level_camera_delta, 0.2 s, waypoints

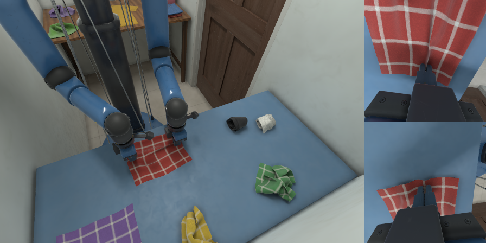R -189 671 327, 0 100 0, -40 0 92, 6. L -8 681 404, 0 100 1, -40 -1 92, 2. Base. Camera 1444, 2 79 61, 100 -2 0

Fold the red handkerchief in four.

R500500499500502500523 L500504500500500500502 B500500500
